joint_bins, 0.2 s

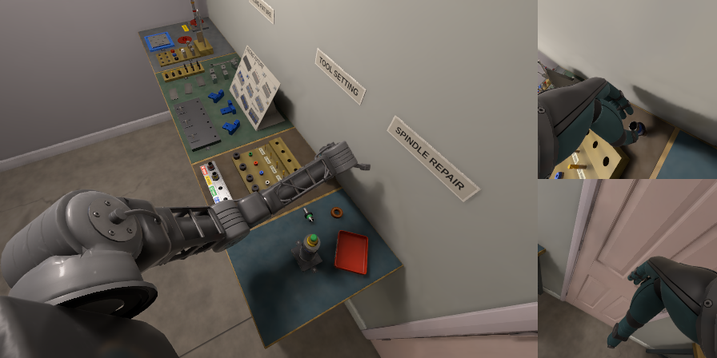R joints -1 70 49 136 85 -107 31, 344 -400 484, 0 0 -100, 100 0 0, 96, tips 15 -12 123, 21 106 124, 4 106 125, -13 107 122. L joints 25 13 0 75 -18 -79 56, 619 433 71, 0 0 -100, -51 -86 0, 30, tips 15 -24 124, 23 -69 126, 6 -70 126, -10 -40 66. Torso joints 691. Base. Head 63 56. Camera 192 64 785, 25 50 -83, 89 -45 0

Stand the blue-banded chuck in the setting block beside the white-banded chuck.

128 128 128 128 128 128 128 255 128 128 128 128 128 128 128 128 128 128 128 128 127 127 128 123 127 133 131 80 128 128 128 128 128 128 128 128 128 128 128 128 128 128 128 128 128 128
